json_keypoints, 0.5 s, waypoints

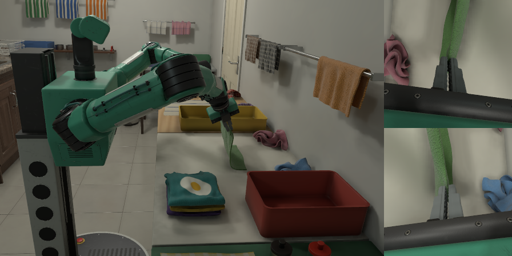R 594 -25 183, 39 39 -84, 91 -1 42, 4. L 595 195 185, 39 -38 -84, -91 0 -42, 4. Base. Camera 315 -1192 610, 11 93 -34, 99 -10 3
{"right": {"points": [547.9, -70.9, 283.1, 583.5, -24.6, 177.6, 605.1, -24.8, 187.5]}, "left": {"points": [548.4, 240.1, 285.7, 584.1, 195.0, 179.7, 605.7, 195.0, 189.6]}, "base": [0.0, 0.0, 0.000]}

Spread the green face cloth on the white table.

{"right": {"points": [464.3, -71.4, 152.5, 490.7, -24.6, 44.5, 513.1, -24.7, 52.6]}, "left": {"points": [464.2, 241.3, 155.7, 491.5, 195.9, 47.3, 513.9, 195.7, 55.7]}, "base": [0.2, -0.1, 0.000]}
